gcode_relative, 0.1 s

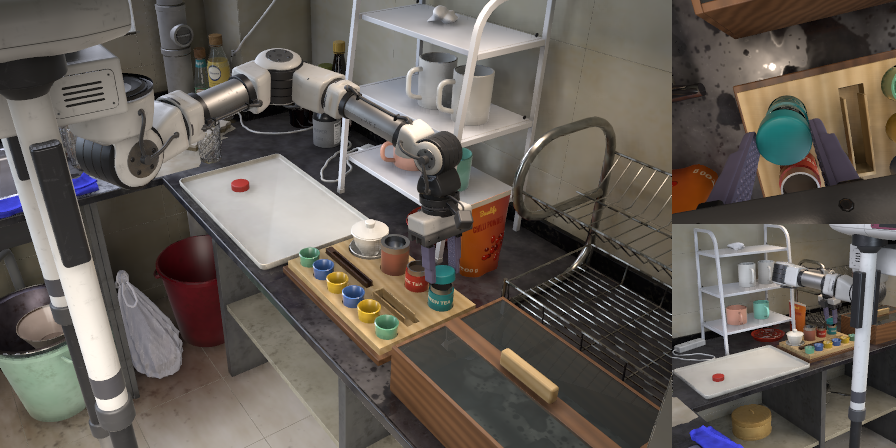R 704 -267 101, 0 -16 -99, -100 0 0, 46. Base. Camera 14 -985 784, 46 72 -51, 84 -54 -1

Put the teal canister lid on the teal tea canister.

G91 G1 X-0.6 Y-0.6 Z-1.3 A0.0 B0.0 C0.0 S35.7
